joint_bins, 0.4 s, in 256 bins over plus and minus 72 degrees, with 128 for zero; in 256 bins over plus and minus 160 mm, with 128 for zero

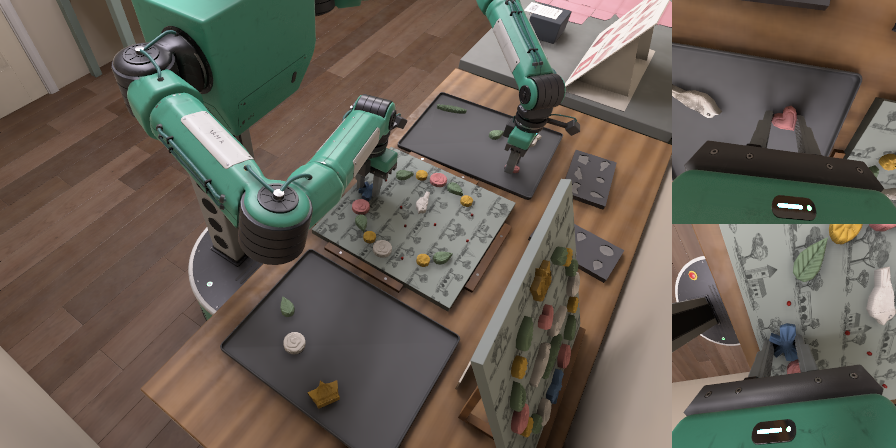R joints 87 18 -100 119 -99 82 -168, 408 5 29, 0 0 -100, 100 -1 0, 32. L joints 95 43 -111 86 95 -72 42, 654 291 18, 0 0 -100, 1 -100 0, 34. Torso joints 613. Base. Camera 779 -651 810, -37 52 -77, 82 58 0

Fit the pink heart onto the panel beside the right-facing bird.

128 128 128 128 128 128 128 98 128 128 128 128 128 128 128 2 128 128 128 128
